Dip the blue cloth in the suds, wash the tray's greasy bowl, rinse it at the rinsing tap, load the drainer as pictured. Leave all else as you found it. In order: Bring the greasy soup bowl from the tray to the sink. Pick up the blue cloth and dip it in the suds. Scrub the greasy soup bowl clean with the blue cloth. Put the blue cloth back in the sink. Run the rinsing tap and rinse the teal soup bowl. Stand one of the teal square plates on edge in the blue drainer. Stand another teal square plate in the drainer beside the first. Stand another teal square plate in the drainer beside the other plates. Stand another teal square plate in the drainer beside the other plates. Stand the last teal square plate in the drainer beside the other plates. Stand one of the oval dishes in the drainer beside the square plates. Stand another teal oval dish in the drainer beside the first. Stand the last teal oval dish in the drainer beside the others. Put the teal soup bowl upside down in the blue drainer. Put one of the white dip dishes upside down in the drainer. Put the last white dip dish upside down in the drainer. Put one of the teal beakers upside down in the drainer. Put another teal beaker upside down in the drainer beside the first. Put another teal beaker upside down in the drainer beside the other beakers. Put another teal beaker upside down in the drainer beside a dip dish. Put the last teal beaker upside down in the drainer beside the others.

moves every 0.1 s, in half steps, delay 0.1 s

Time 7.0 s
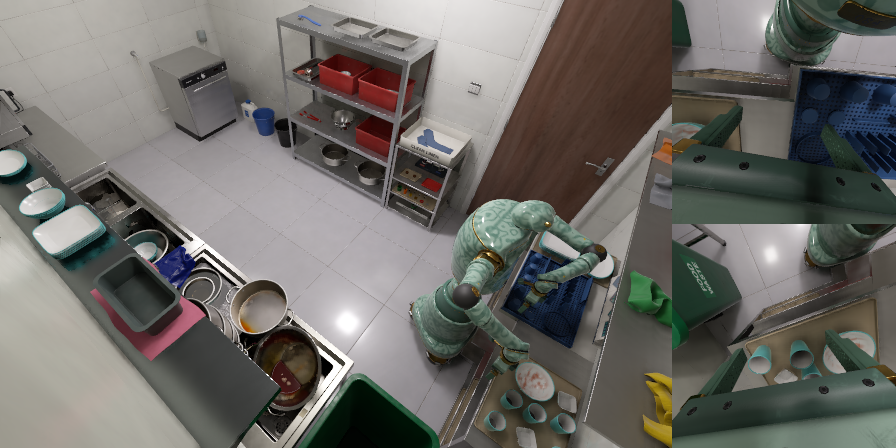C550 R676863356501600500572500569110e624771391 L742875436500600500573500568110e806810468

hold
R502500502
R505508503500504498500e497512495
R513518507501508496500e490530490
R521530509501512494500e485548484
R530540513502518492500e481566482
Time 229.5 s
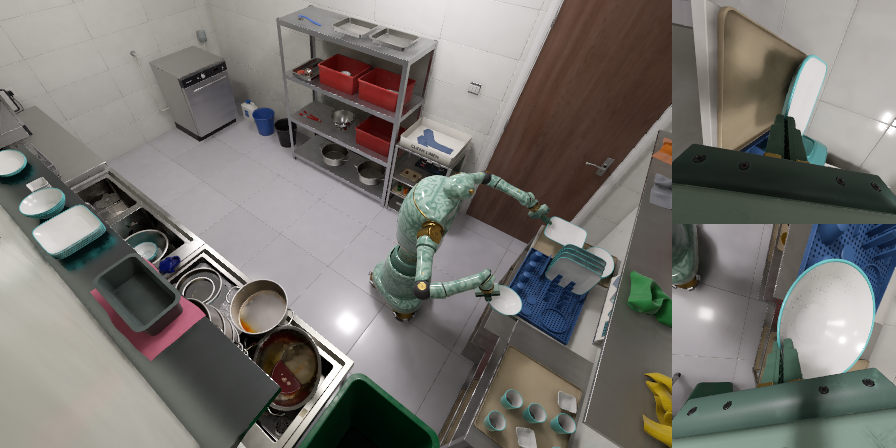C550 R700879444541591499591459487003e608849440 L843893581568548445537412470003e752864660

L501482494504500493500
L503462488511502488500
L505434477518504483500
L509414469525506479500
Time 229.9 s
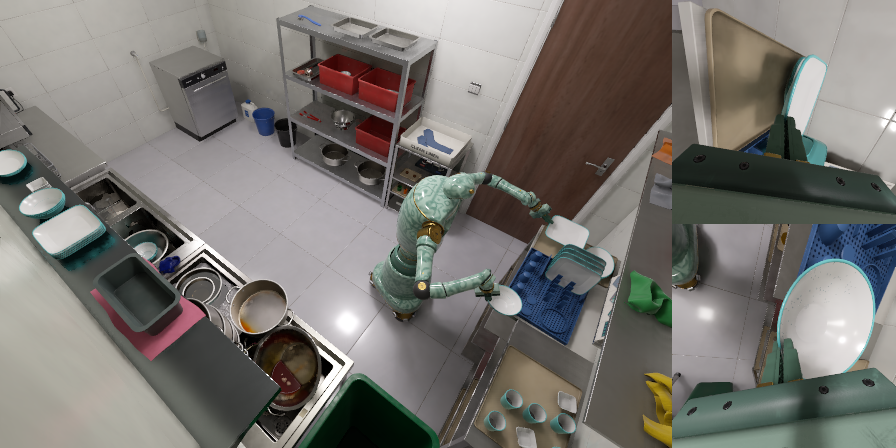C550 R700879444541591499591459487003e608849440 L845883577571548449529413459003e753862657

L512400464532506476500
L512392462535506473500
L510390461535506473500
L510388461535506473500
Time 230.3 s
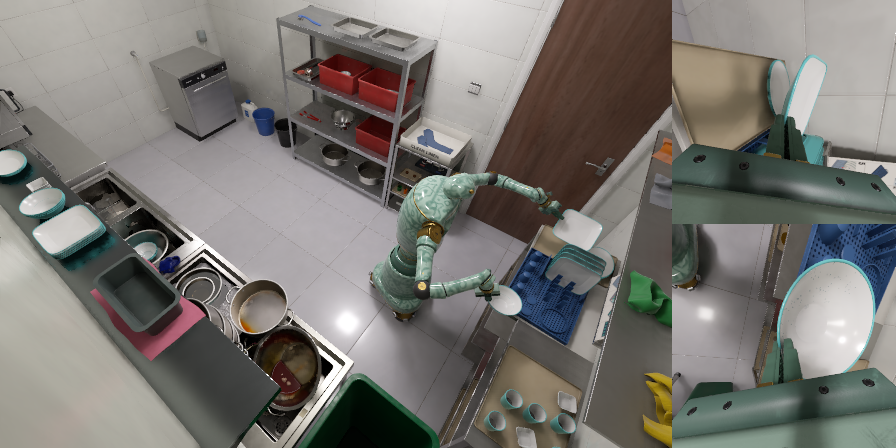C550 R700879444541591499591459487003e608849440 L847864570577548458514423438003e760856648

L512390462535504473500
L513390460535506473500
L511390459535506473500
L509392459535506473500
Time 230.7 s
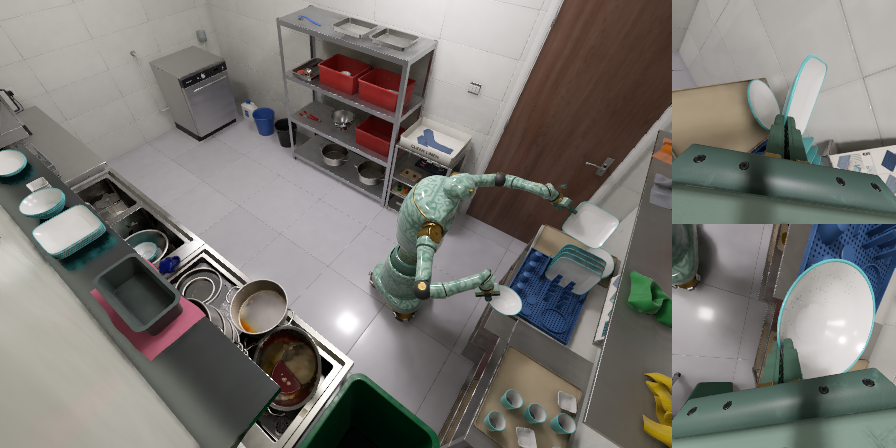C550 R700879444541591499591459487003e608849440 L851839561585543468497444417003e765846634

L501400455532506474500
L489416448530506476500
L471440434527504477500
L453466422525504479500
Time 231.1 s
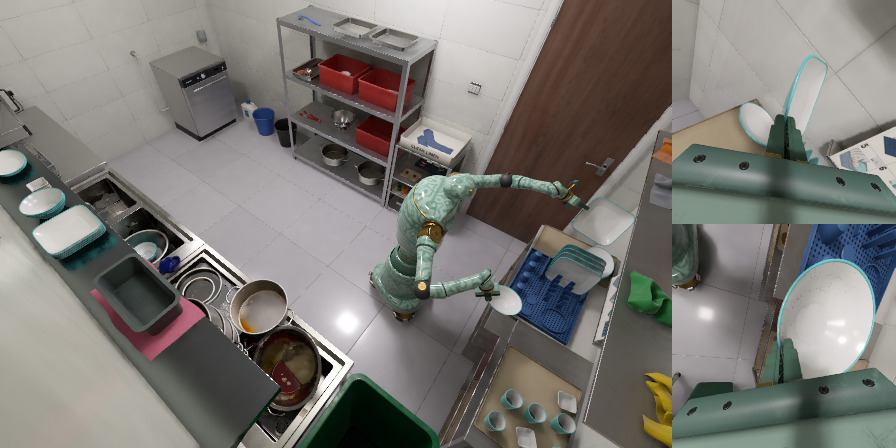C550 R700879444541591499591459487003e608849440 L847824548590535474487466407003e766837621

L441482412525506481500
L435490410522504482500
L433492410522504482500
L433494410522504482500
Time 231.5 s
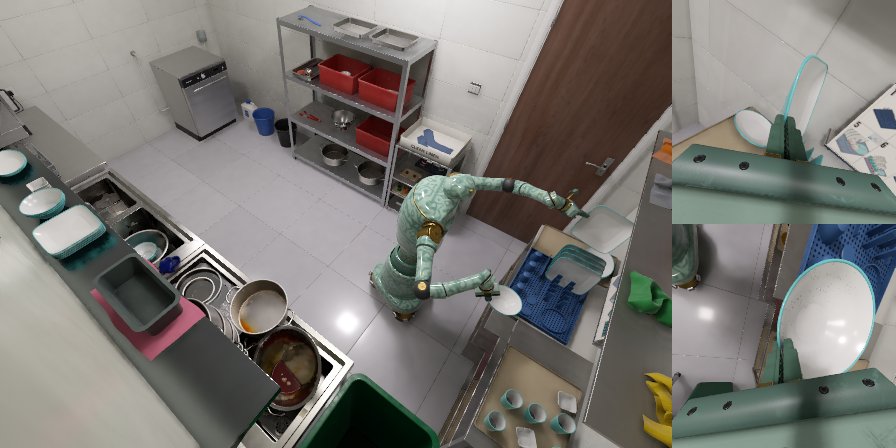C550 R700879444541591499591459487003e608849440 L835822531593529477481484403003e765835607

L434494408522504484500e483486429
L434494408522506484500
L433492410522506482500
L433494412522504482500
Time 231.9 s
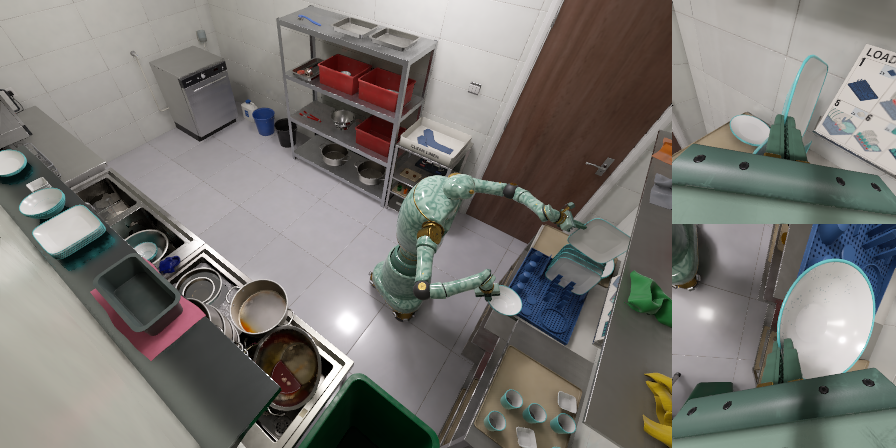C550 R700879444541591499591459487003e608849440 L822821512595522479478503403003e760832591

L435498412522504482500
L442508420519504486500
L455534441515504489500
L471560465508504491500
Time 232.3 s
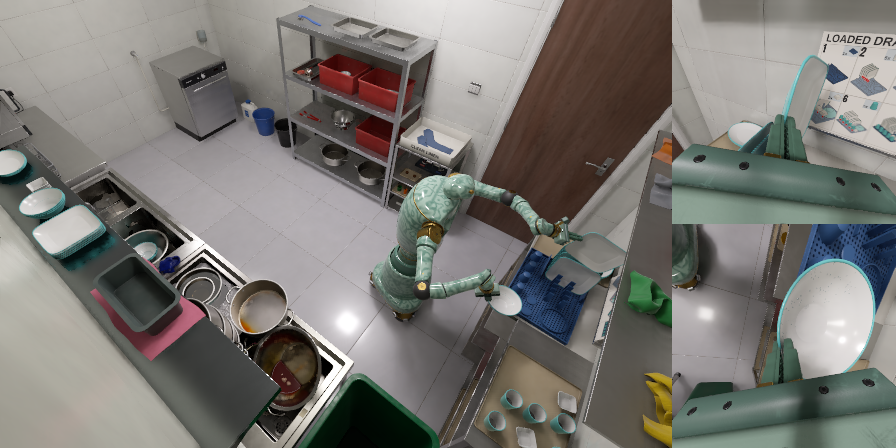C550 R700879444541591499590459487003e608849440 L809826494597515479477521405003e753833577

L489588485503502495500e501542494
L498602498
L501604504
L499598504500500500500
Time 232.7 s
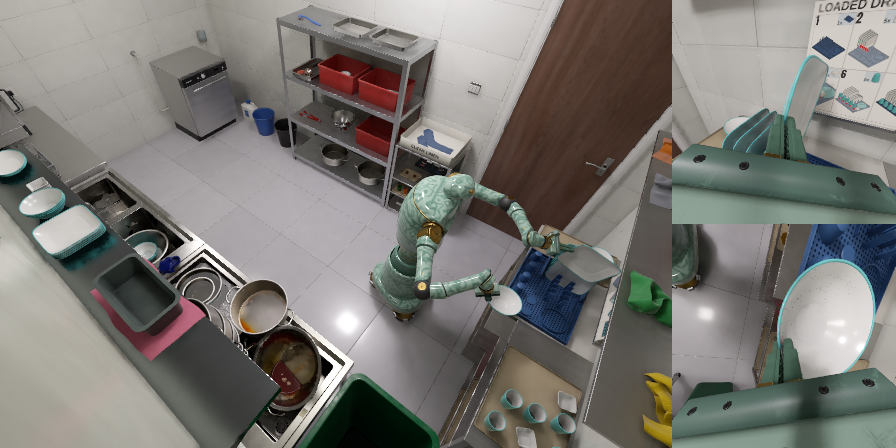C550 R700879444541591499590459487003e608849440 L808848493597514479476522405003e753843577

L501572504
L500546502
L500522502
hold
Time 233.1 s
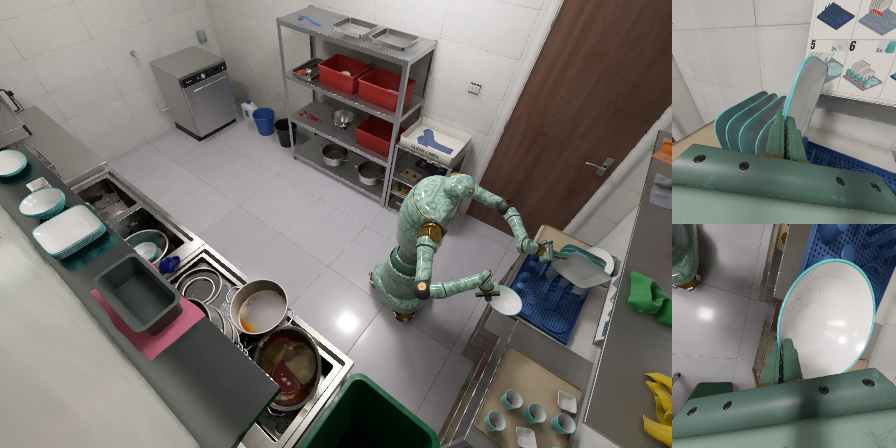C550 R700879444541591499590459487003e608849440 L809857493597515479476522405003e753849577

hold
hold
hold
L498496502
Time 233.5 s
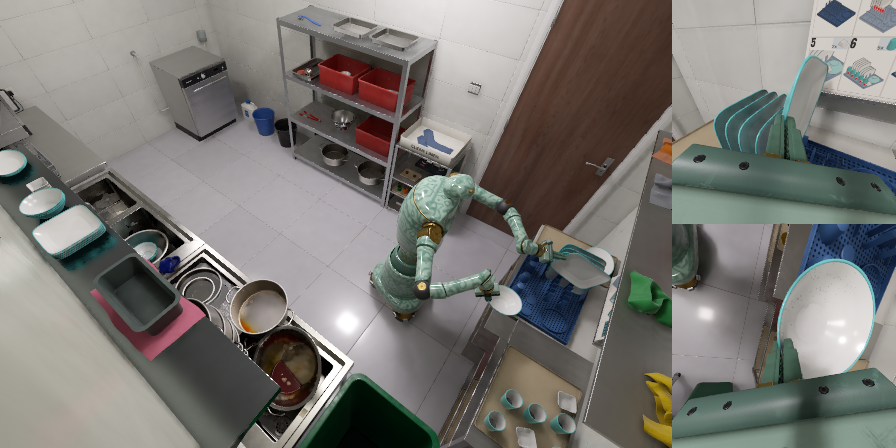C550 R700879444541591499590459487003e608849440 L809857493597515479476522405003e753849577

hold
L501504504497500493500
L503514505494500490500
L505530507491500486500
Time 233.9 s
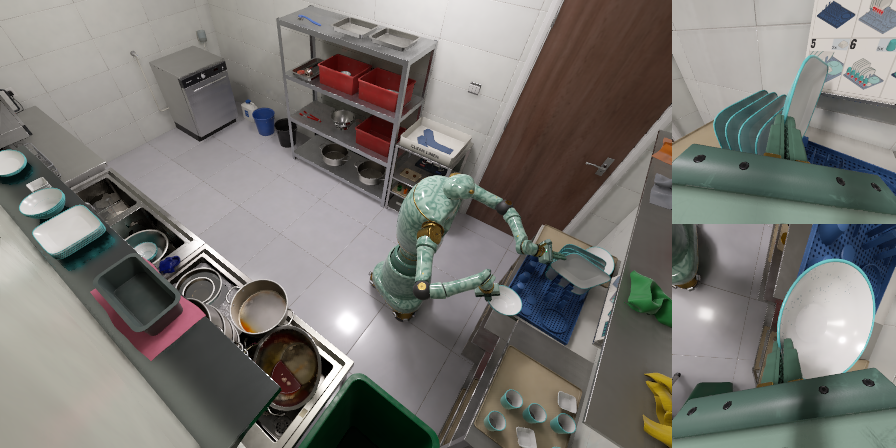C550 R700879444541591499590459487003e608849440 L809860494597510479477521405003e753851578

L507542508489500483500
L505554507487500485500
L503560505488500487500
L500564502490500490500e484532490
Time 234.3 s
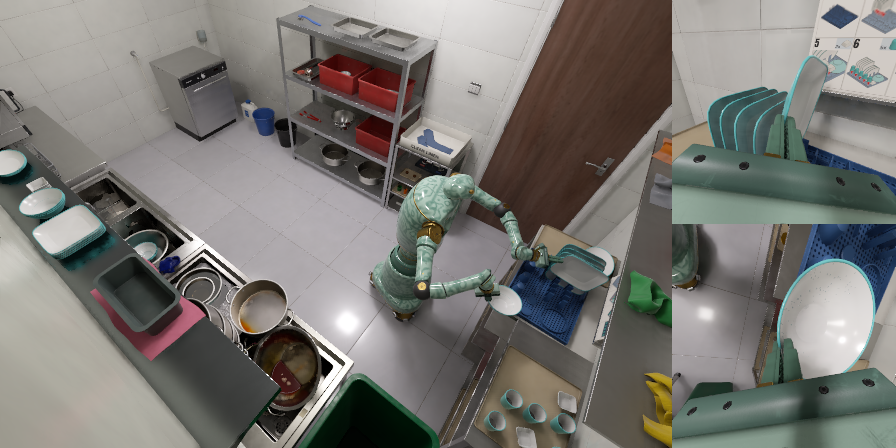C550 R700879444541591499591459487003e608849440 L810870495598499478479515404003e752859578

L500564502491500492500
L503560507489500496500
L504556509487502501500
L507544514487502505500
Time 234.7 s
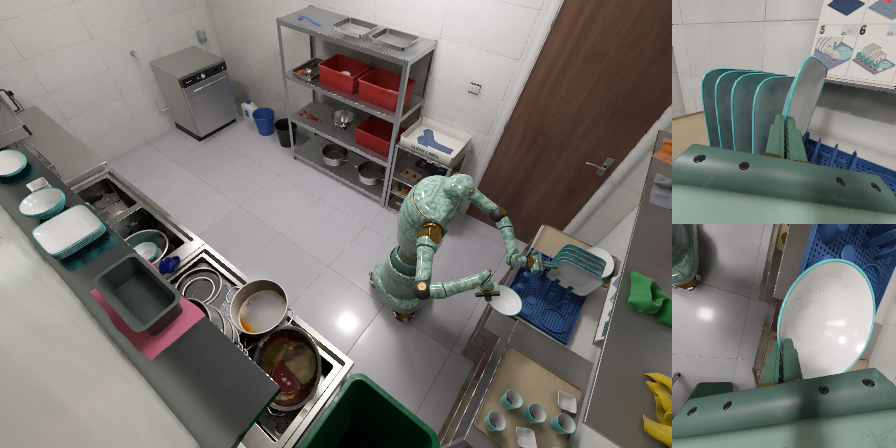C550 R700879444541591499590459487003e608849440 L811884495597495477478508403003e748865577

L511534517486498507500
L509522514490498506500
L506512510497498503517
L507508508499498504500
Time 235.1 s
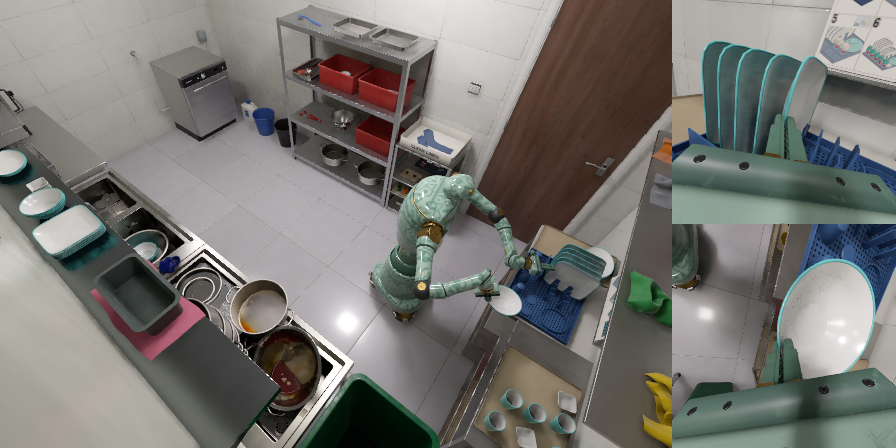C550 R700879444541591499590459487003e608849440 L812889497597498477477500403007e748868578

L505504507500498502500
hold
hold
L498498500
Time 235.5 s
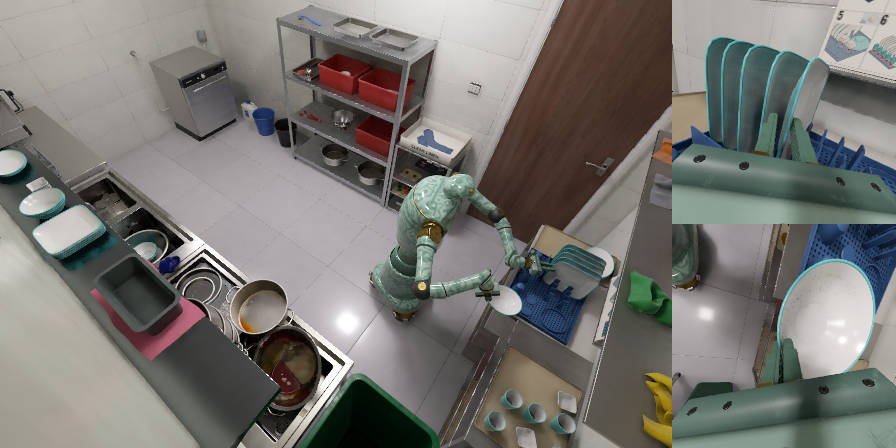C550 R700879444541591499590459487003e608849440 L813890498597499478478500403020e748868578

hold
hold
L485498503
L472498508
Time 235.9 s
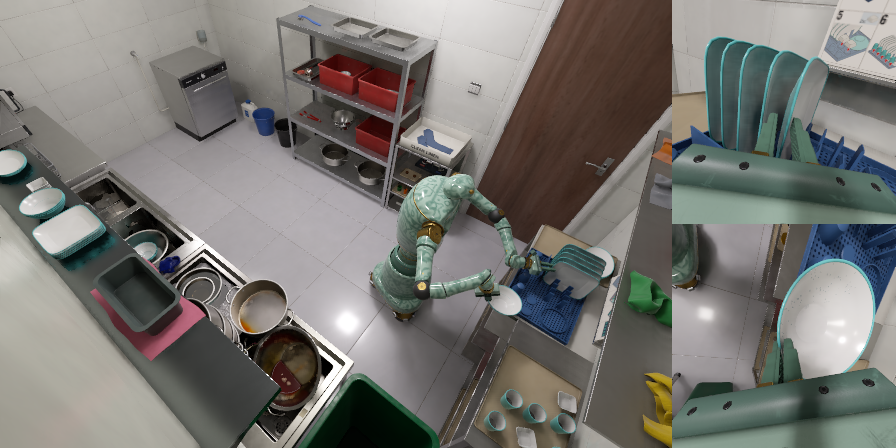C550 R700879444541591499590459487003e608849440 L811890498597499478478500403020e748868578

L459496520498498502500
L458488534495498503500
L476478554488498508500e530506560
L502468574483496513500
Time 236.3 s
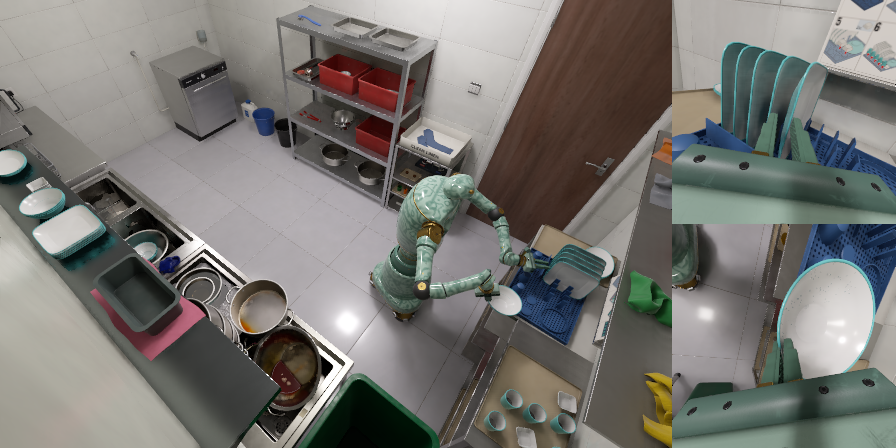C550 R700879444541591499590459487003e608849440 L804887507598503479479493403020e752871587

L528456588478494516500
L539454592478494518500
L545450596476494517500
L544450598476494517500e527474594
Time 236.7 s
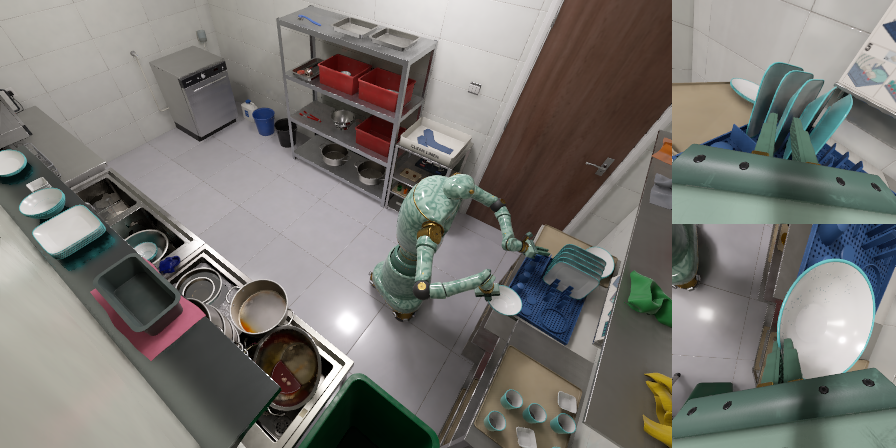C550 R700879444541591499590459487003e608849440 L811879523598511481484477404020e760869606

L546450600476494517500e523468595
L545452596475496519500e513470591
L545452596475496519500e507470591
L541454595475494519500e502468586
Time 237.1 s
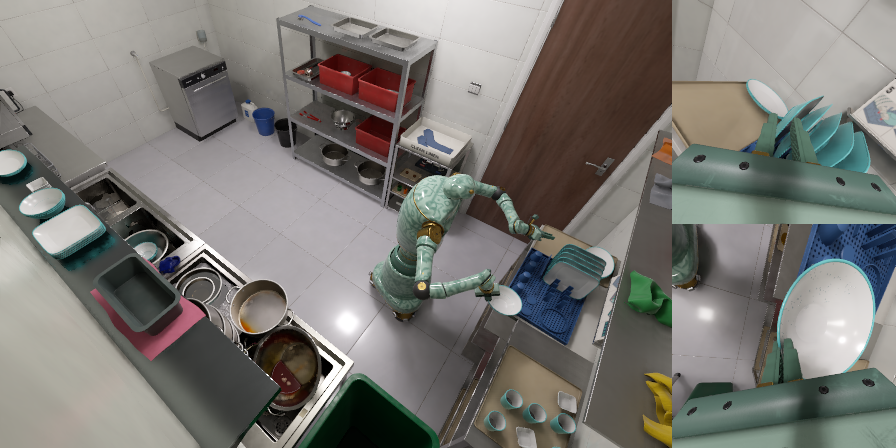C550 R700879444541591499590459487003e608849440 L822868546596523481493456410020e763863626

L541466597475494519500e496470585
L539484592475494519496e489476581
L538512590473494521500
L538538590471494522500
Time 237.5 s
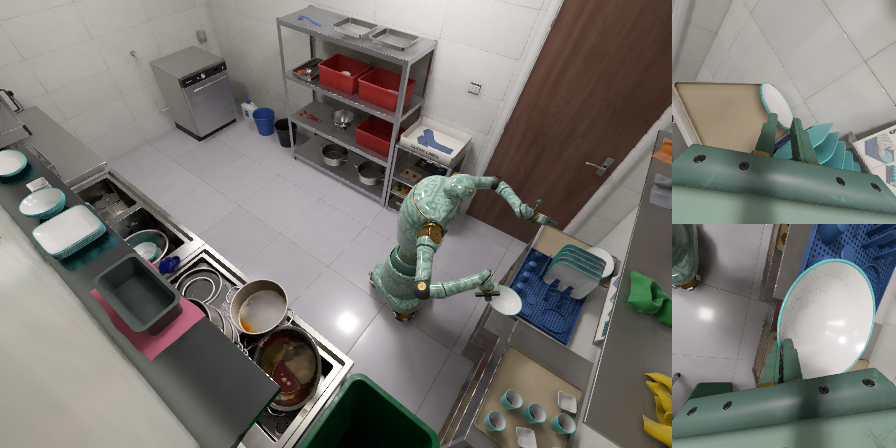C550 R700879444541591499590459487003e608849440 L830867566592533480504439421016e761858644

L534556587470494524500
L535566585470494524500
L533568585470494524500
L532568587470494524500
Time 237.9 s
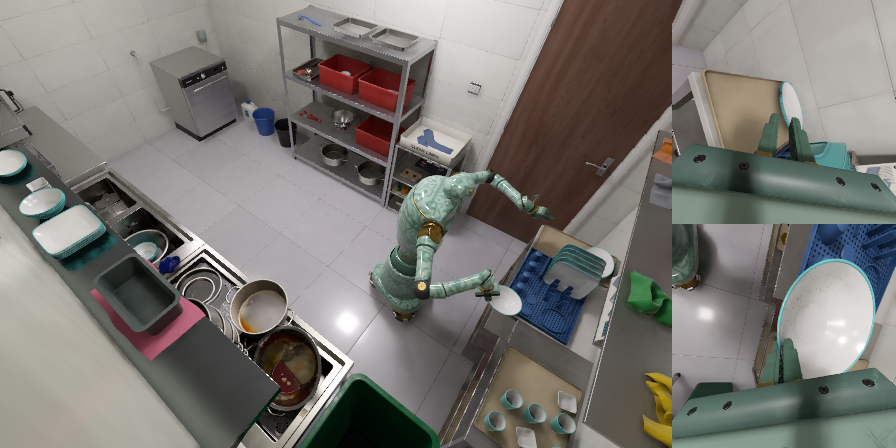C550 R700879444541591499590459487003e608849440 L837880582587543476518427434016e754858658

L532568587471494522500
L532568587470494524500
L533568585470496524500
L533566585470496524500
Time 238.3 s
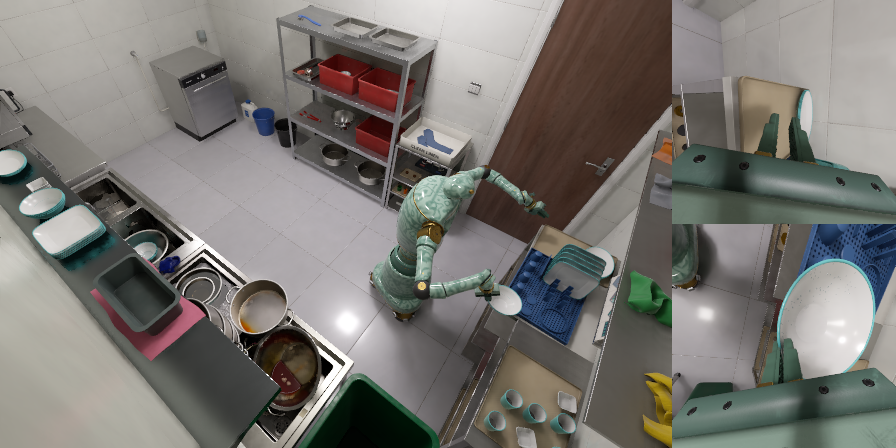C550 R700879444541591499590459487003e608849440 L844895600579552469534419452016e749857667

L530564580471494522500
L527558573473494521500
L522544558480496516500
L514524538488498510500
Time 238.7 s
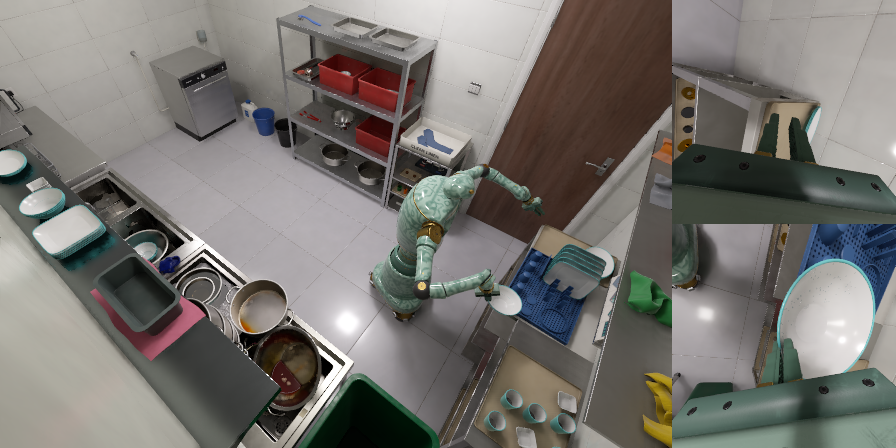C550 R700879444541591499590459487003e608849440 L850907615573557461548418470016e748856668

L506512518
L501504506498500502500
hold
hold
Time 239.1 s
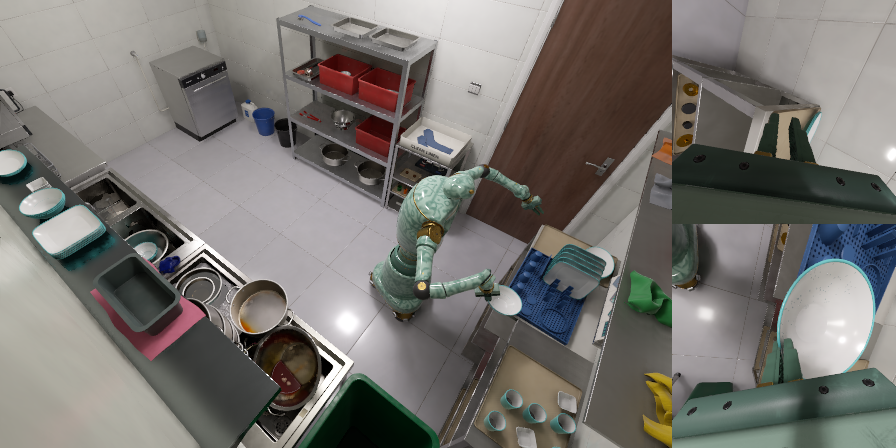C550 R700879444541591499590459487003e608849440 L851909617572557460550418472016e748857668

hold
B501499499
B504498498
B508497496
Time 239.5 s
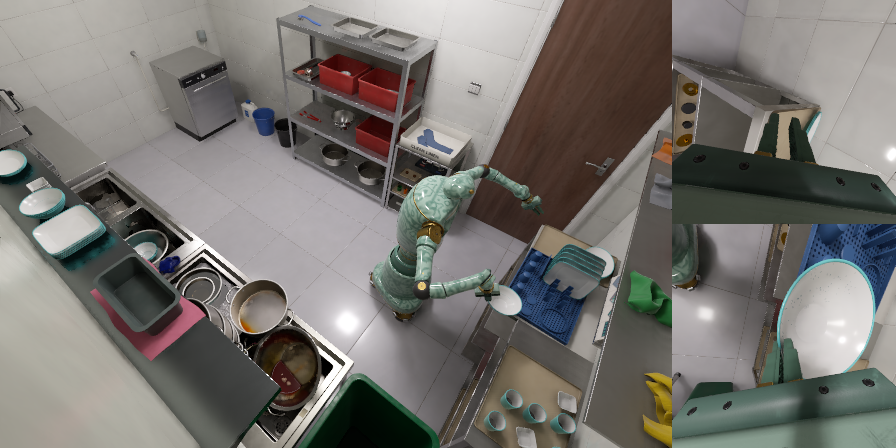C550 R700879443541591499590459487003e608849440 L852908616571557460550418472016e749857667

B512496495
B515495493
B517493492
B519492491
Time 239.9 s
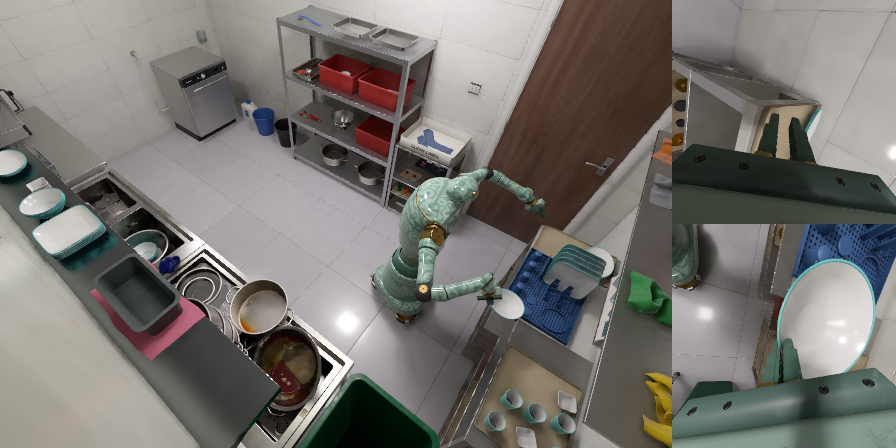C550 R701879437541591498590459485003e610849435 L857909607571557458549418471016e755857660

B522492490
B524491488
B525490488
B527490487
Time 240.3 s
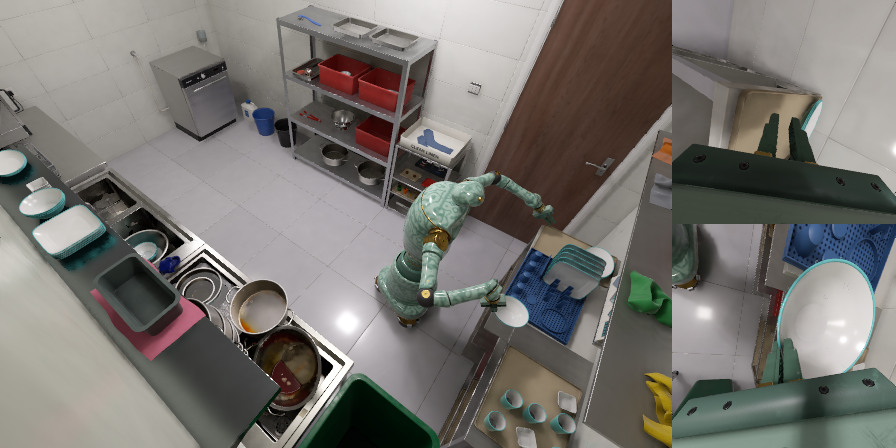C550 R703879427541591497590459482003e612849428 L864909591569557456548418470016e764857647

B528489487
B528489487
B527489487
B527490487
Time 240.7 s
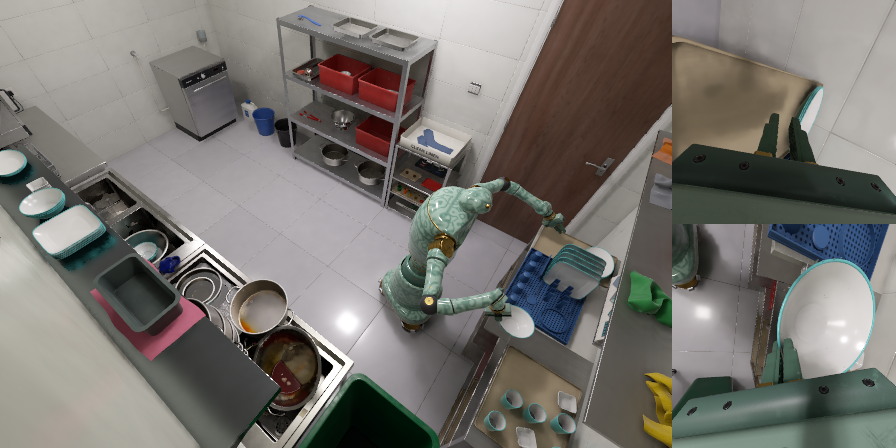C550 R705879414541591495589459479003e614849419 L872909572567557453547418468016e774857632

B526490487
B524490488
B522491489
B521492490
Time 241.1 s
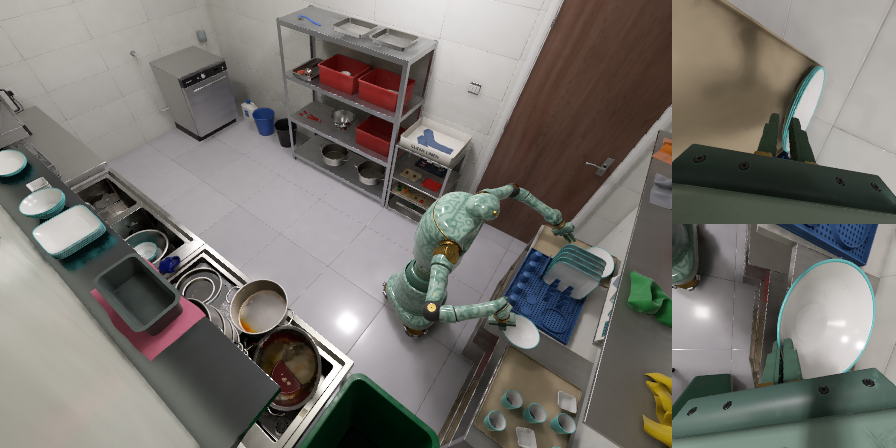C550 R706879402540591494588459475003e615849411 L879908553565557451546418466016e783857619

B519493491
B516494493
B513495494
B509497496
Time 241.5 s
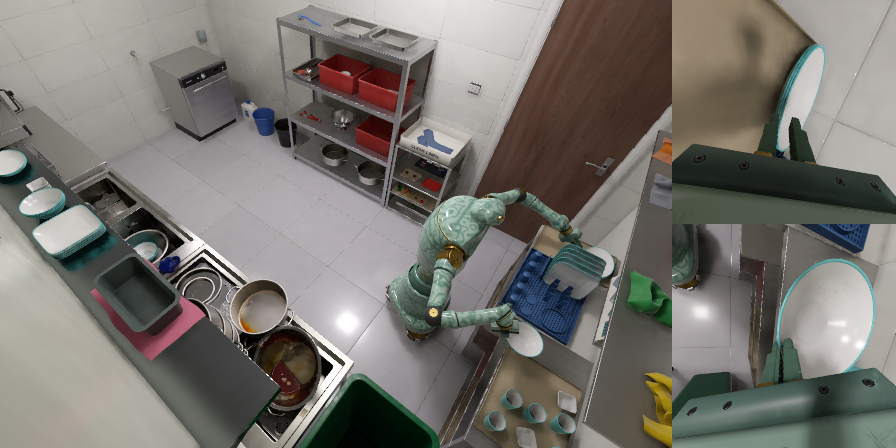C550 R707879396540591493588459474003e616849406 L883909544564557449545418465016e789857610

B505498497
hold
hold
hold
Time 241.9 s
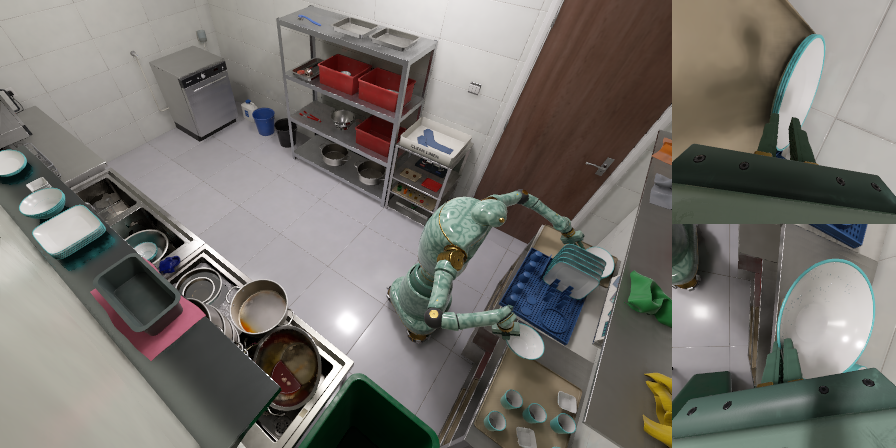C550 R707879394540591493587459473003e616849405 L884908542564557449545418465016e790857608

hold
hold
hold
hold
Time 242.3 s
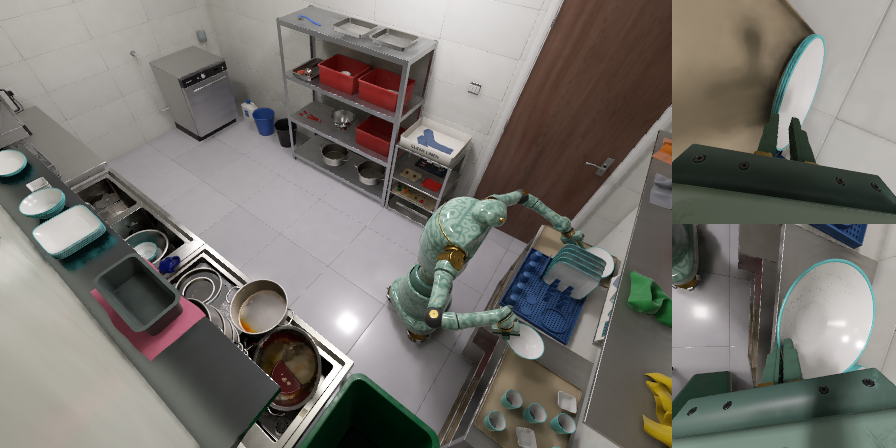C550 R707879394540591493587459473003e616849405 L884909542564557449545418465016e790857608

Le502492498
Le504484499
Le507480497
Le505480497
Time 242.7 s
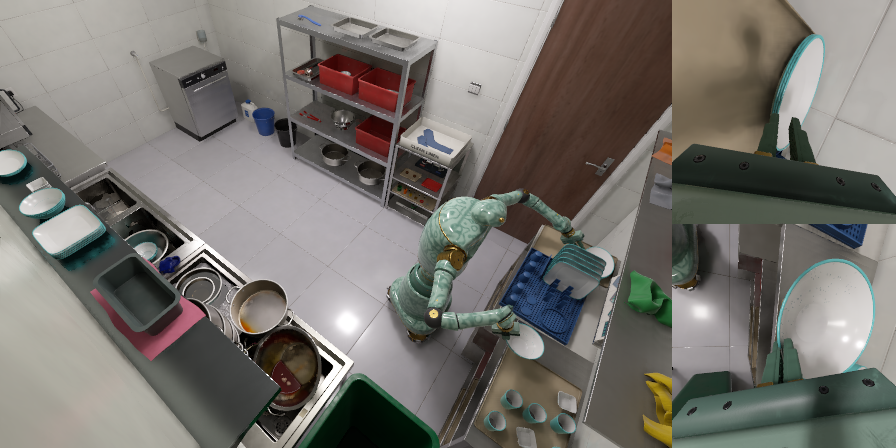C550 R707879394540591493587459473003e616849405 L884909542564557449545418465016e791854607

Le505480497
hold
Le502488498
hold
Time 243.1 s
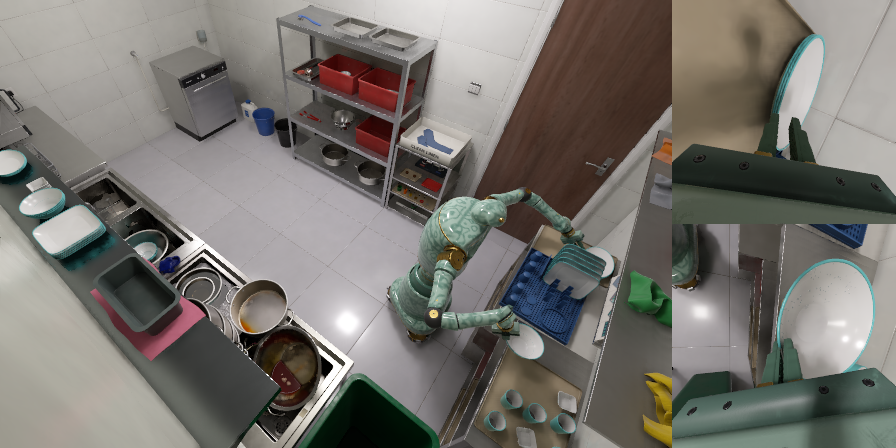C550 R707879394540591493587459473003e616849405 L884909542564557449545418465016e792851607

hold
hold
hold
L505504497
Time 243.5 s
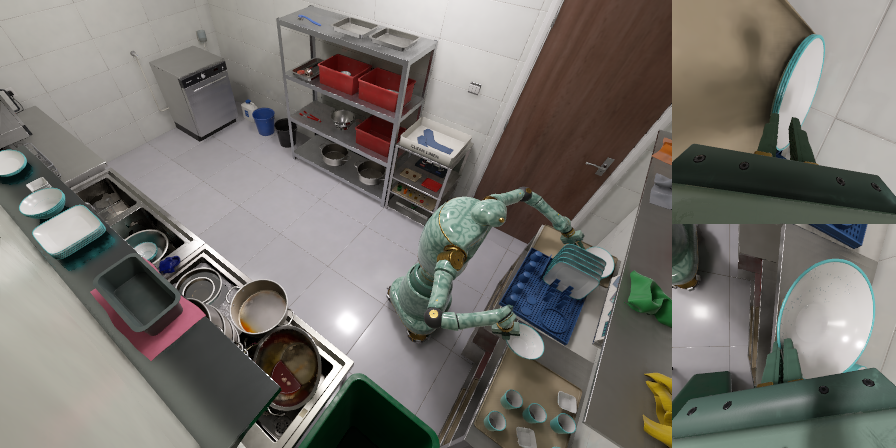C550 R707879394540591493587459473003e616849405 L884909542564557449545418465016e792851607

L510510492
L516520485
L523524480
L523520480
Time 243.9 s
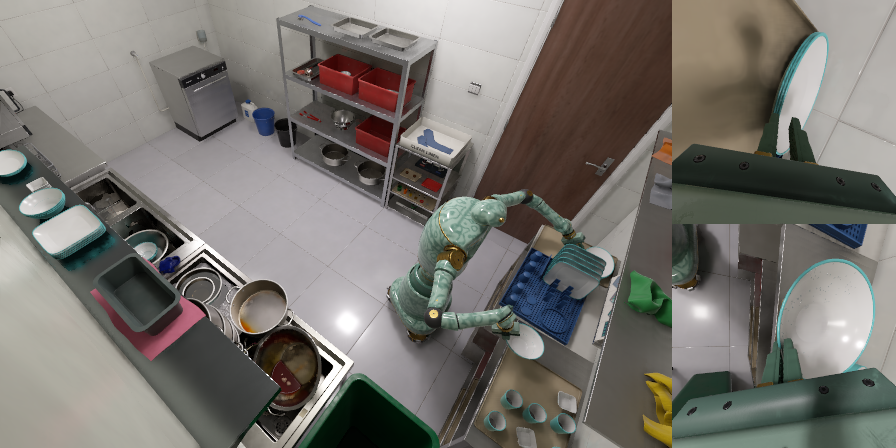C550 R707879394540591493587459473003e616849405 L888913538564557449545418465016e794854601

L520512484
L514506491
L510502494
hold
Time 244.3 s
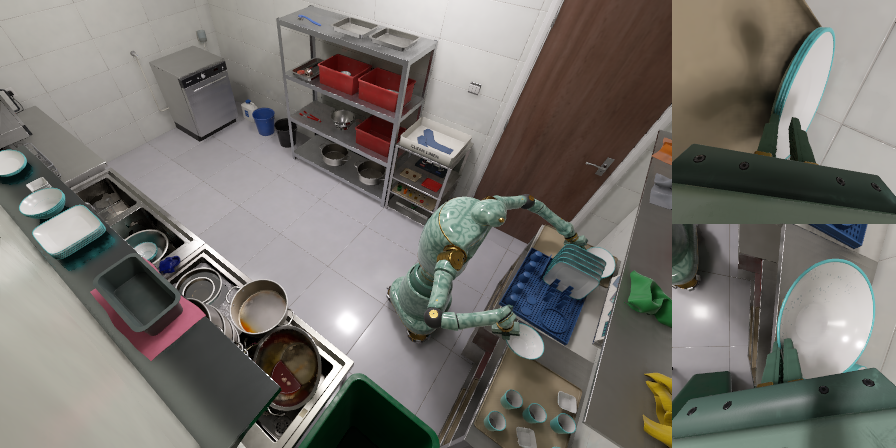C550 R707879395540591493587459473003e616849405 L890914536564557449545418465016e795857597

hold
hold
L504500499500500500484
hold
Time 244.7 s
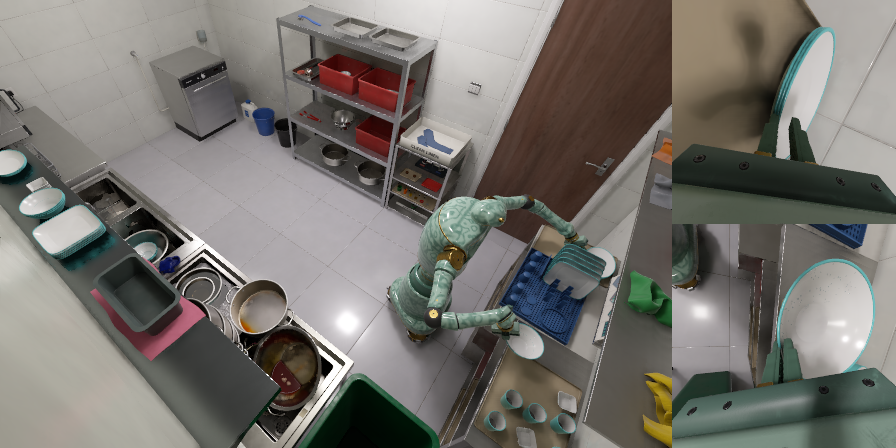C550 R707879395540591493587459473003e616849405 L890914536564558449545418464003e795857596

hold
hold
hold
hold
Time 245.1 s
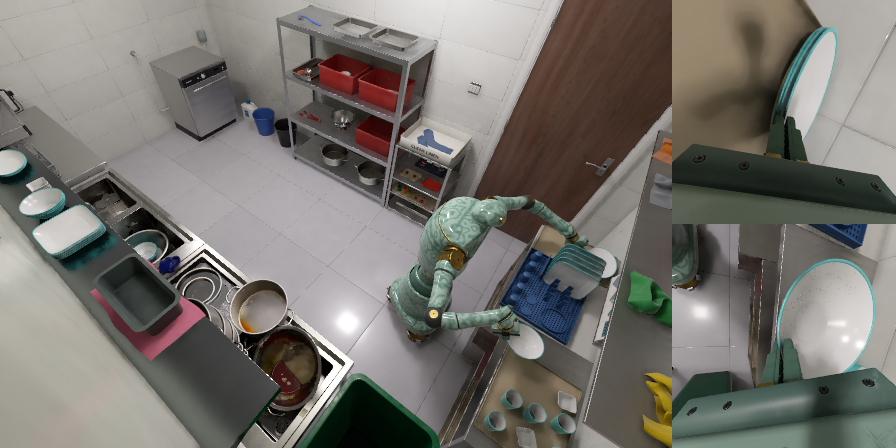C550 R707879395540591493587459473003e616849405 L891914536564558449545418464003e795858596

L496490501503500505500
L491480504508500510500
L486468509517500518500
L480462516521500525500
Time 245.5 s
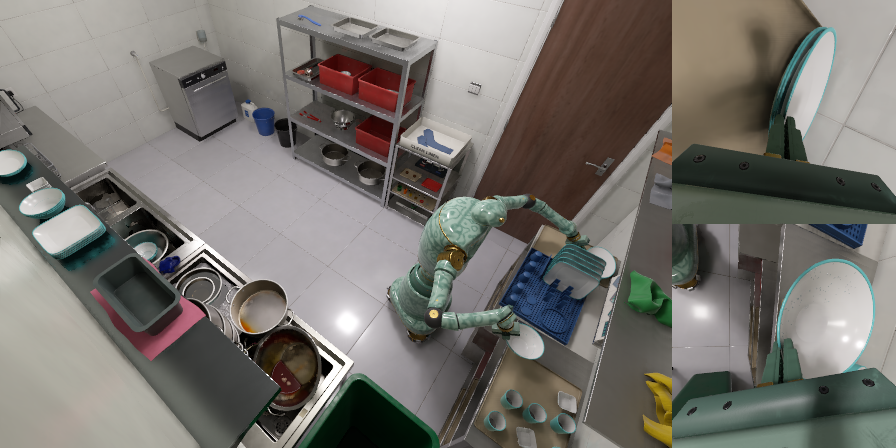C550 R707879394540591493587459473003e616849405 L889911537559565453551424459003e796853596

L475462523521500527500
L465470527519500525500
L458484532513500517500e492472529
L456498535e482482547
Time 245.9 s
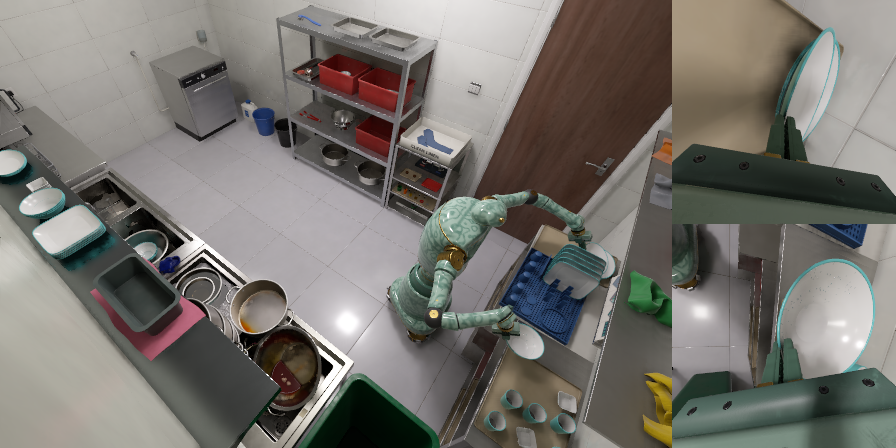C550 R707879394540591493587459473003e616849405 L882905542547580463563440450003e796846600

L460514532495500495500e473494558
L468522526487500485500e469506559
L478522518485500484500
L488514510488500487517
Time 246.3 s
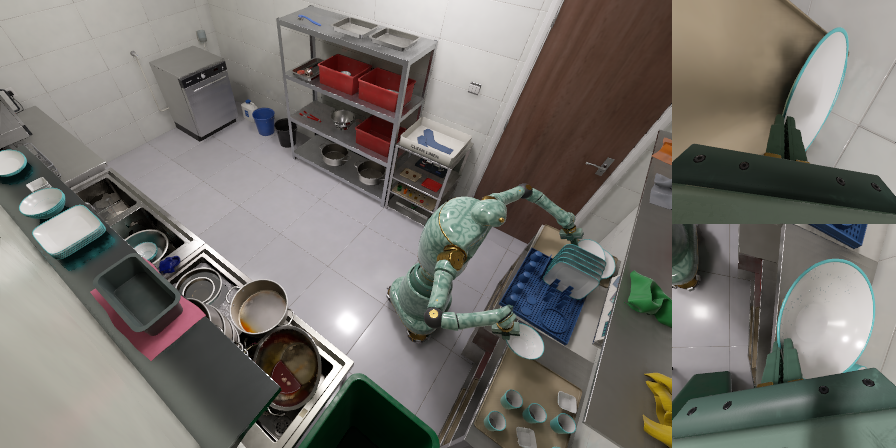C550 R707879395540591493587459473003e616849405 L876909548553573458558432454003e790846611

L495508503
hold
hold
L498498500
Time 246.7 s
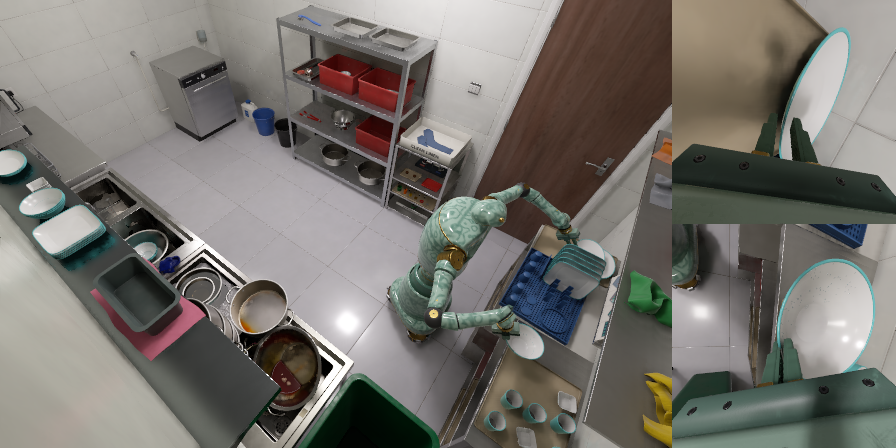C550 R707879394540591493587459473003e616849405 L875910548555571456556429456020e789847612

L497500495500498500500
L497502493498496500500
L497504487498492500500
L496506483500490500500
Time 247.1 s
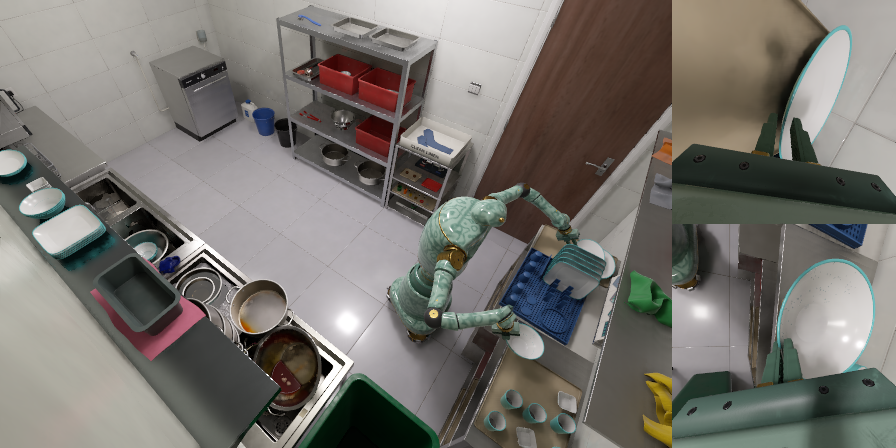C550 R707879395540591493587459473003e616849405 L875911546557570458557429459020e789847611

L492508478500488498500
L492508480500486498500
L494508480498486500500
L496506481498488500500
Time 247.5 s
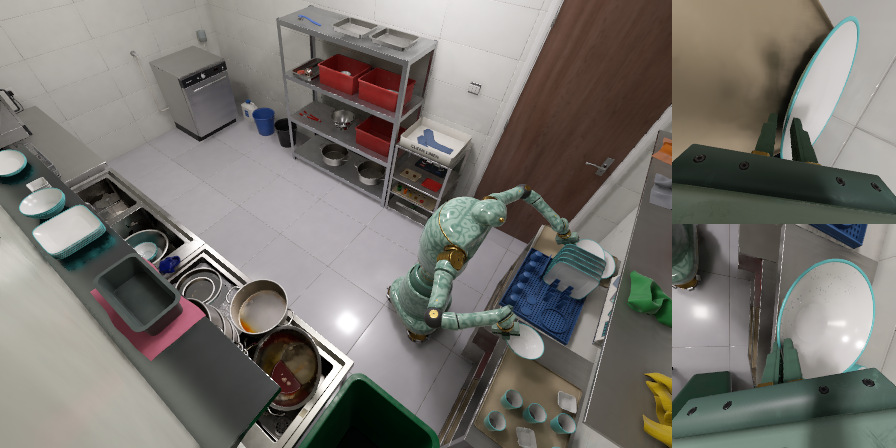C550 R707879395540591493587459473003e616849405 L874913541562570464561429465020e791848609

L495504485498492500500
L496502491500494498500
hold
hold
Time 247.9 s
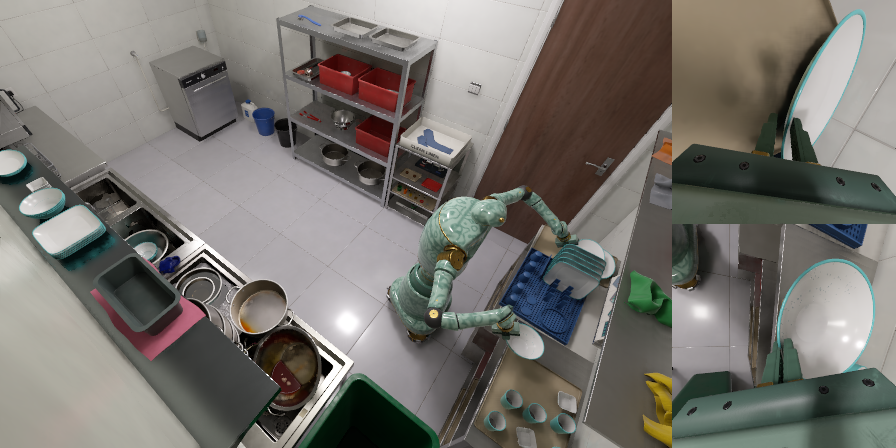C550 R707879394540591493587459473003e616849405 L873913540564569466561428467020e791849608

hold
L500498500500500500480
hold
hold
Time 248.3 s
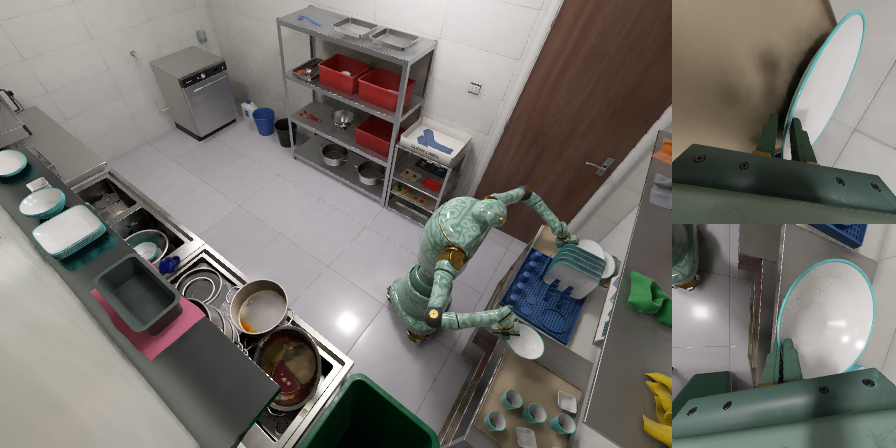C550 R707879395540591493587459473003e616849405 L873913539564569466561428467003e791849608

hold
L497496503
L495486503
L497464503
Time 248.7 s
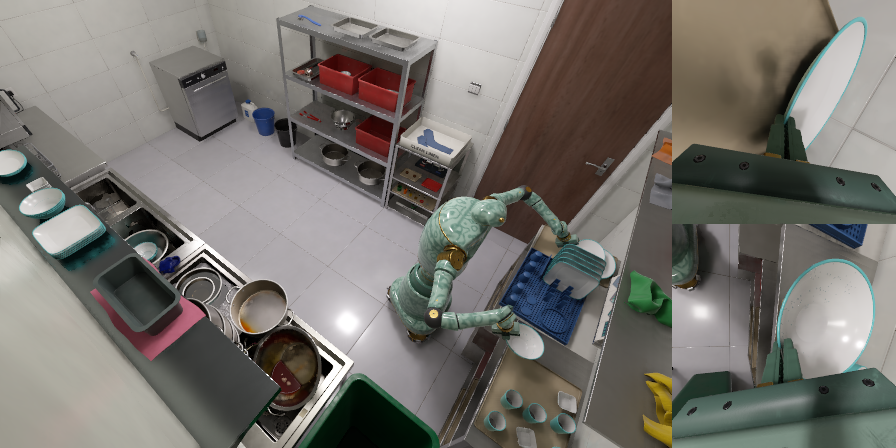C550 R707879394540591493587459473003e616849405 L873912540563569466561428467003e791848608

L500436500
L500426500
L500436500
L502458500
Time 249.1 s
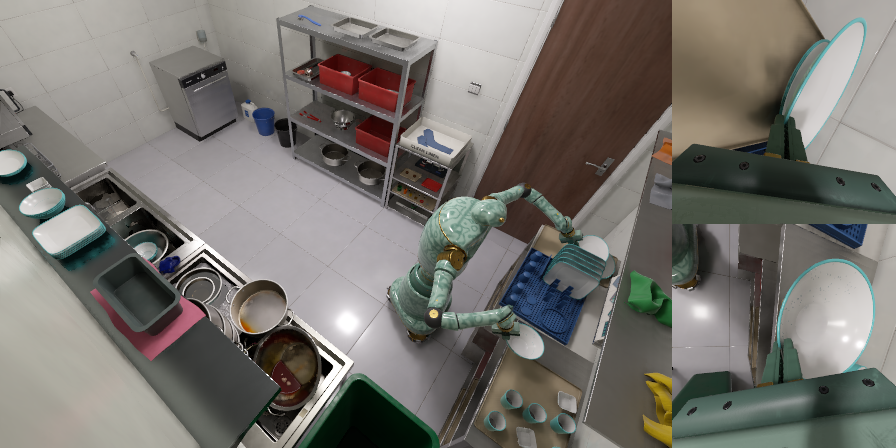C550 R707879394540591493587459473003e616849405 L873899540563570466562429467003e790845611

hold
L500494500
hold
hold
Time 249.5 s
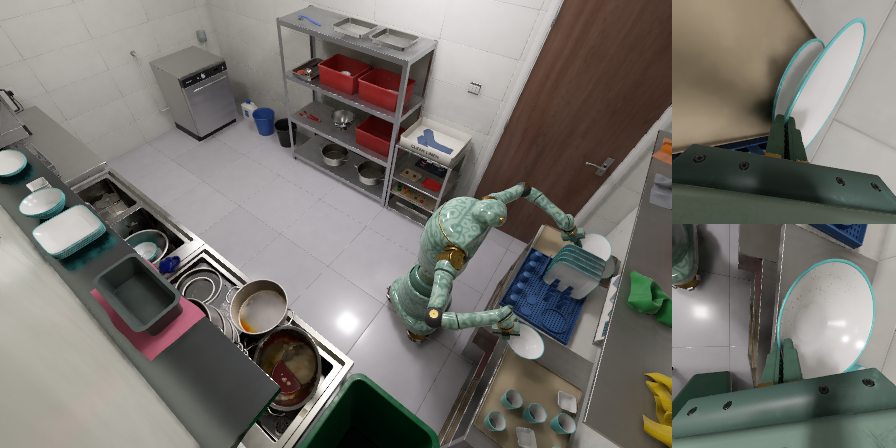C550 R707879394540591493587459473003e616849405 L873897540563570466561428467003e790844611

hold
hold
hold
L500498500
